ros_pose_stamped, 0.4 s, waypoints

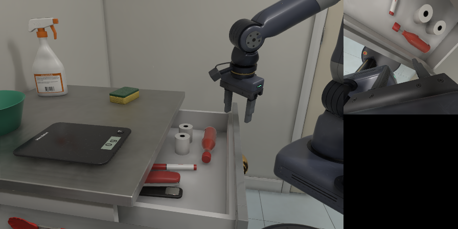R 232 272 153, 12 -12 -99, 99 8 11, 63. Camera -250 825 440, 77 -51 -38, -56 -83 0
pose: {position: {x: 0.2323, y: 0.2718, z: 0.1526}, orientation: {x: 0.677, y: 0.731, z: -0.003, w: 0.085}}
gripper: {position: 0.0635}

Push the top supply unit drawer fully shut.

pose: {position: {x: 0.1795, y: 0.2649, z: 0.1515}, orientation: {x: 0.785, y: 0.618, z: 0.045, w: -0.002}}
